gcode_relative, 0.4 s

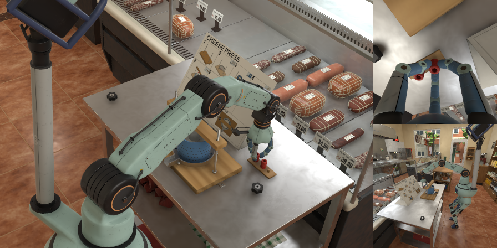R 625 -90 38, -1 -1 -100, 97 26 -1, 16, tips 0 -16 146, 13 7 146, -15 9 146. Base. Camera -681 -740 1388, 61 46 -65, 63 -78 4

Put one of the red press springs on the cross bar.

G91 G1 X-0.4 Y3.6 Z36.2 A0.0 B0.0 C0.0 S1.6
